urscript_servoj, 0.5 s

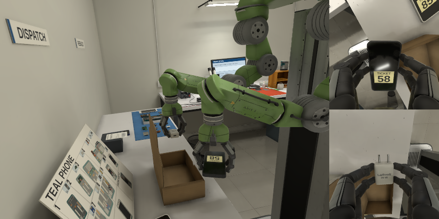R joints -2 -25 76 57 128 137 -50, 464 -184 936, 0 0 -100, -100 0 0, 36, tips 18 -26 146, 18 26 146, -18 26 146, -18 -26 146. L joints -14 -32 67 79 116 152 -76, 399 123 938, -1 1 -100, 89 -45 -1, 68, tips 18 41 147, 18 -42 147, -18 -42 147, -18 42 147. Torso joints 775. Base. Camera 645 666 1320, -16 -94 -29, -98 19 -8
servoj([-0.0339, -0.4391, 1.3229, 0.9918, 2.2373, 2.3935, -0.8747]) # right
rq_move(182) # right
set_thumb([0.018, -0.026, 0.146]) # right
set_index([0.018, 0.026, 0.146]) # right
set_middle([-0.018, 0.026, 0.146]) # right
set_ring([-0.018, -0.026, 0.146]) # right
servoj([-0.2387, -0.5635, 1.1687, 1.3770, 2.0299, 2.6459, -1.3310]) # left
rq_move(118) # left
set_thumb([0.018, 0.041, 0.147]) # left
set_index([0.018, -0.042, 0.147]) # left
set_middle([-0.018, -0.042, 0.147]) # left
set_ring([-0.018, 0.042, 0.147]) # left
set_torso([0.775])
set_base([0.000, 0.000, 0.0000])

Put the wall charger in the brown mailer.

servoj([-0.0328, -0.4497, 1.3347, 0.9955, 2.2315, 2.4021, -0.8822]) # right
rq_move(211) # right
set_thumb([0.018, -0.010, 0.141]) # right
set_index([0.018, 0.003, 0.137]) # right
set_middle([-0.018, 0.003, 0.138]) # right
set_ring([-0.018, -0.003, 0.138]) # right
servoj([-0.4191, -0.0798, 0.8378, 1.1912, 2.1323, 2.5325, -0.6406]) # left
rq_move(148) # left
set_thumb([0.018, 0.028, 0.145]) # left
set_index([0.018, -0.022, 0.144]) # left
set_middle([-0.018, -0.022, 0.144]) # left
set_ring([-0.018, 0.021, 0.144]) # left
set_torso([0.773])
